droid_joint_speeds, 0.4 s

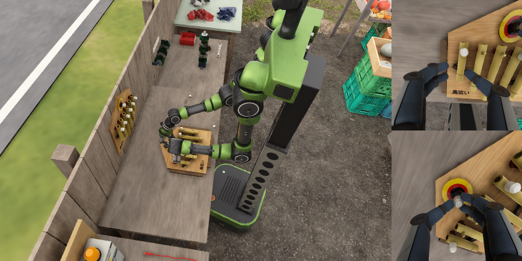R joints -40 26 53 14 -44 157, 516 163 862, -4 -5 -100, -56 -83 7, 9, tips 0 -12 144, 12 15 146, -12 12 146. L joints 21 -12 108 40 -97 90, 383 263 911, 0 0 -100, 28 -96 0, 30, tips 0 24 146, 12 -23 146, -12 -23 146. Torso joints 773. Base. Camera -8 969 2225, 23 -57 -79, -90 -43 4

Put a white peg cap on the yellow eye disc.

[0.00, 0.00, -0.01, 0.00, 0.00, 0.00, 1.00, 0.000, -0.007, 0.005, 0.000, 0.007, 0.002, 0.000, 0.007, 0.002, 0.00, 0.00, 0.00, 0.00, 0.00, 0.00, 0.76, 0.000, 0.000, 0.000, 0.000, 0.000, 0.000, 0.000, 0.000, 0.000, 0.000, 0.000, 0.000, 0.000]
